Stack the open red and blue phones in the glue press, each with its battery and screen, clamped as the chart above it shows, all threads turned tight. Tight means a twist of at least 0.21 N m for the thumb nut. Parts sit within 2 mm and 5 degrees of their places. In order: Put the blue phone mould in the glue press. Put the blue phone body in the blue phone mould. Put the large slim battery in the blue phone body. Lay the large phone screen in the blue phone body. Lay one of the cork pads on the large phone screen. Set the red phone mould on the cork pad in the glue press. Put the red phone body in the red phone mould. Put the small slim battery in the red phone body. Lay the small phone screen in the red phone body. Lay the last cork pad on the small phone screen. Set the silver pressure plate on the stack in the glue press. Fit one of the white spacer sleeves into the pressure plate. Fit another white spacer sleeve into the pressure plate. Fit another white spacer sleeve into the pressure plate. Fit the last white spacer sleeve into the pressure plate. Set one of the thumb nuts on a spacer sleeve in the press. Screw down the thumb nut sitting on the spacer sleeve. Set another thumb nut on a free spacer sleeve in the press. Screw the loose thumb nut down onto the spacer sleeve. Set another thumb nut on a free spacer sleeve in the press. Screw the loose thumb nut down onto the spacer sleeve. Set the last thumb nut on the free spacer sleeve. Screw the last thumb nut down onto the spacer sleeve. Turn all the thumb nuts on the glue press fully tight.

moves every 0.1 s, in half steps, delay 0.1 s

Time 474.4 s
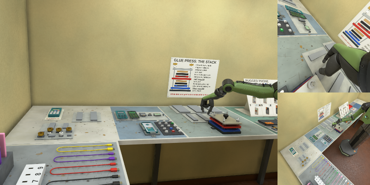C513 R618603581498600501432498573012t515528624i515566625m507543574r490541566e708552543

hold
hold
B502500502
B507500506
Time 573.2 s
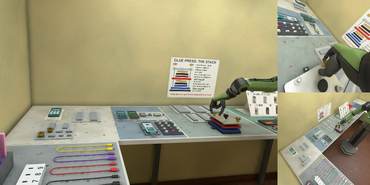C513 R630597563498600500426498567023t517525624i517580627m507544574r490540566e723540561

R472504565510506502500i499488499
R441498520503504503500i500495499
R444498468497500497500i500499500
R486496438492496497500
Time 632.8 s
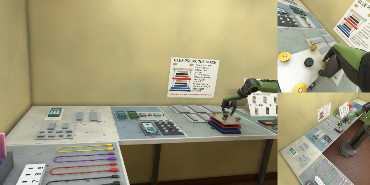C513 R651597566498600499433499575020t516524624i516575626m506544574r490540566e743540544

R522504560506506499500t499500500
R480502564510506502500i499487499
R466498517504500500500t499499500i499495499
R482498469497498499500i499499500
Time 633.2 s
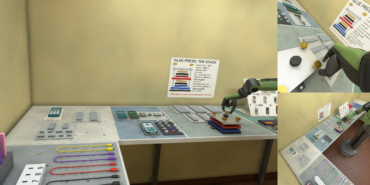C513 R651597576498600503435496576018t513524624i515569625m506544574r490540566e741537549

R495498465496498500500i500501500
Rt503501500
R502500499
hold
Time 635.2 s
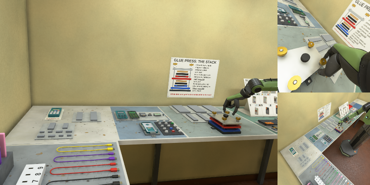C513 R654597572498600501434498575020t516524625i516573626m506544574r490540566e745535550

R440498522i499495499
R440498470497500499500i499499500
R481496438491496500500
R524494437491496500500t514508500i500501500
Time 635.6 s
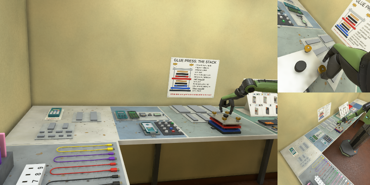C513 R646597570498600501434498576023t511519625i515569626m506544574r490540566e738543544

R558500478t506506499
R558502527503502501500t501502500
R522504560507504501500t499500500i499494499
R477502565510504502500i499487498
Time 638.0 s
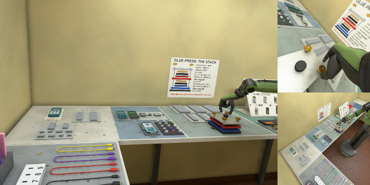C513 R646598570498600501434498575024t511518624i515570625m506544574r490540566e738543544

R558500478496500500500
R558500527503502501500t501502500
R522504560508504499500
R481504565509506500500t498499500i499487499
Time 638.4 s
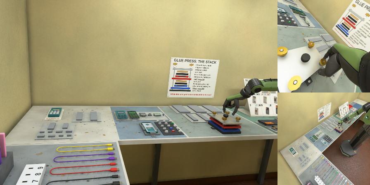C513 R654598572498600501434498575019t516524625i515573626m506544574r490540566e745535550

R467498519503502503500i500495499
R482498471497498499500i499499500
R495496465
Ri500501500
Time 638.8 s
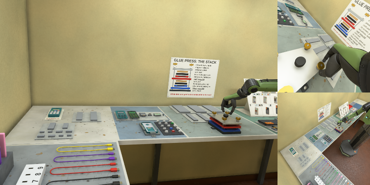C513 R650597571498600502434497575019t514523625i515570625m506544574r490540566e741539547

R499500498500500500500
R500502500
hold
hold
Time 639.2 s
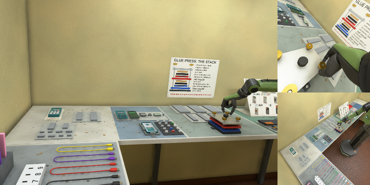C513 R650598571498600501434498575019t515523625i516570625m506544574r490540566e741539546

hold
hold
R527500497497500499500
R545500498
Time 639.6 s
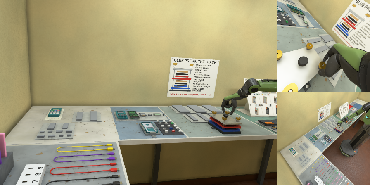C513 R652598571498600501434498575019t515523625i515571625m506544574r490540566e743538547

R513500525503502501500
R464498547508502503500i500497500
R435498520
R440500474497500497500
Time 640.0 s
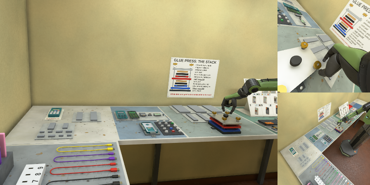C513 R649598576498600504435495576022t510520625i515570626m506544574r490540566e740539549

R484498439491498500500
R527494433490496502500t516508501
R557498475497498499500
R555500526502502499500t502502500
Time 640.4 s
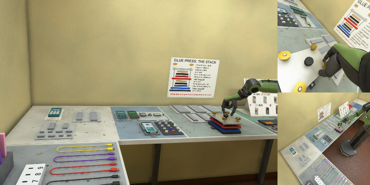C513 R651597566497600499433499574022t516524625i516577626m506544574r490540566e743539544

R521506561506504499500t499500500i499492499
R478506569509506500500i498487498
R441498524
R441496471497500499500i499499500
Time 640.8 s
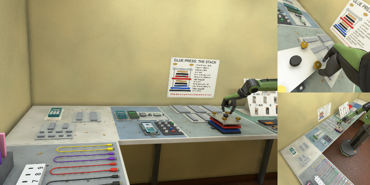C513 R649598576497600503435496576020t510522625i515569625m506544574r490540566e740539549

R481494438493496499500
R524494432491496500500t515504501i500501500
R555498476t511506500
R556500528503502501500t502501500
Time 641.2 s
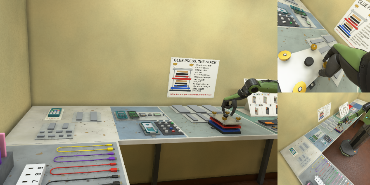C513 R651597566498600499433499574021t515524624i516576626m506544574r490540566e743539544

R521504563506506499500
R480506568509508500500i499488499
R443498523505502502500t499500500i499495500
R441498471497500499500i499499500
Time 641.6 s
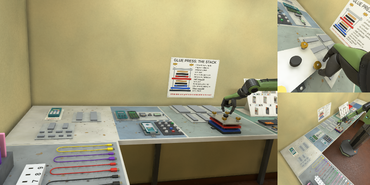C513 R649598576497600503435496576020t510522625i516569625m506544574r490540566e740539549

R481496438493498499500
R524494432491496500500t515504501i500501500
R555496476t513506500
R556500528503502501500t503501500
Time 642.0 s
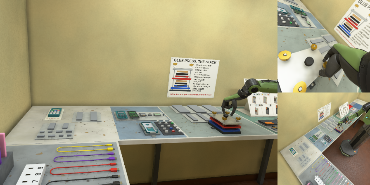C513 R651597566498600499433499574021t515524624i516575626m506544574r490540566e743540544

R521504563506506499500i499494499
R487506569509506500500t498499500i498488498
R470498522503502501500i499494499
R482498471497500497500i500499500
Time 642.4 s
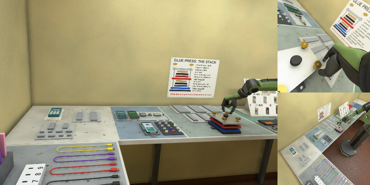C513 R651598576497600503435496576018t514524624i516569625m506544574r490540566e742537549

R493496464
Ri500501500
hold
hold
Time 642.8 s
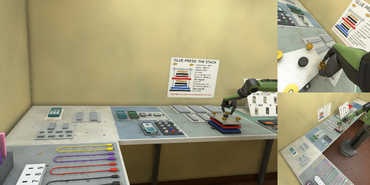C513 R650597571498600501434498575019t515524624i515570625m506544574r490540566e741539546

hold
hold
hold
hold
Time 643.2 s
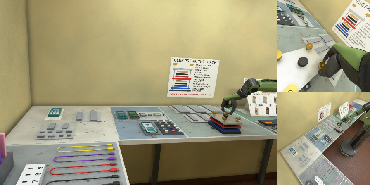C513 R650598571498600501434498575019t515524624i515570625m506544574r490540566e741539546

R502478499500506500500t500498500i499502500
R499460498500510500500
R492458488i500502500
R487468475500498500500
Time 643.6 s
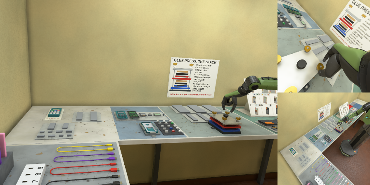C513 R650591570498600501438498578021t515522624i515572625m506544574r490540566e741538548

R479482463500488500500
R473494453500478500500
R465500437500470500500
R460500426500468500500
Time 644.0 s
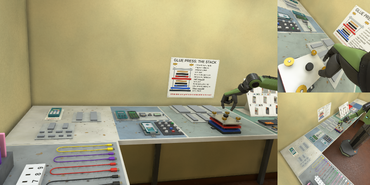C513 R644589561498600501427498569022t515522624i515572625m506544574r490540566e738544540

R459500424500468500500
R462500429500472500500
R467502440500476500500
R474502452500482500500
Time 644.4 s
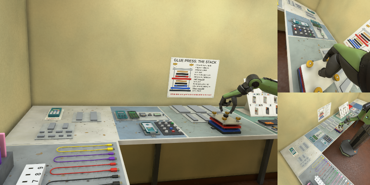C513 R636589546498600501415497552022t515522624i515572625m506544574r490540566e731552524

R482508464500486500500
R486516473500490500500
R493526485500494500500
R498532495
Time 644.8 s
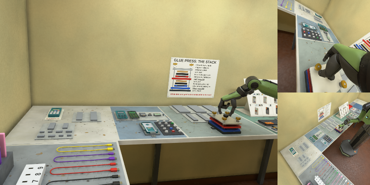C513 R633592541498600501411497545022t515522624i515572625m506544574r490540566e728554517

R501534497500498500500
R500528500
R500516500
hold
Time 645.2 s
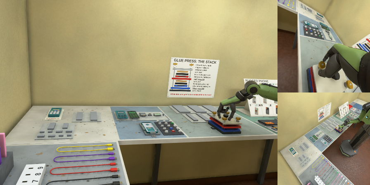C513 R633598541498600501410497544022t515522624i515572625m506544574r490540566e728554515

hold
Rt500502500i499498500
Rt501507499i500495499
Rt501502500i500498500
Rt501507499i501494499m500500499
Rt500498501i500500501m500500501
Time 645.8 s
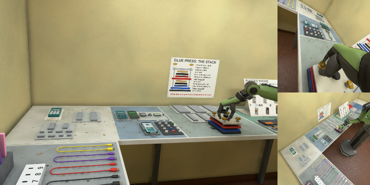C513 R633598541498600501410498544014t515527624i516567625m506544573r490540565e728554515

Rt500505499i500495499m500500499r500500499
Rt499497501i499502501m500500501r500500501
hold
Rt500496500r500500501
Rt500498500i500501500
hold
R504500500
R527500506t500501500
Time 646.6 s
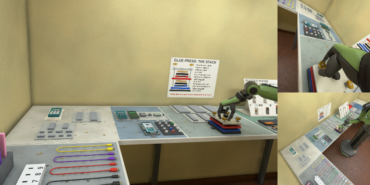C513 R633598541498600501410497544019t515523625i515570626m506544574r490540566e729554515

R541500513503502501500
R498500525504502500500
R448498530i500497499
R430498496497498499500
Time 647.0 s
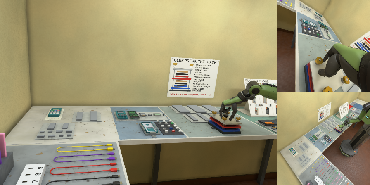C513 R633598545497600503411496545018t515524625i515571626m506544574r490540566e728554519

R455500454491496500500i500499500
R512498438492496501500
R556498449495498502500t517507501
R565498497503502501500t514507500
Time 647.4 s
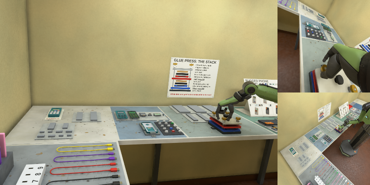C513 R633598536498600499409498542020t513523624i515570626m506544574r490540566e728555511

R542500545507506501500t503502500
R493504567507506497500t500499500
R454506558t498499500i497486498
R440498507498500501500i499493499
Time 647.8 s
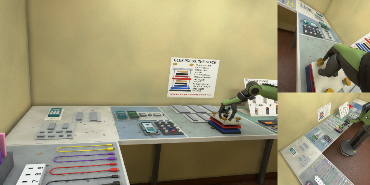C513 R633598546498600503411497545018t516524624i515570626m506544574r490540566e728554519

R457496453492496501500i499499500
R509496437492496501500i500501500
R554496450t516506502
R565500499503502501500t511507500
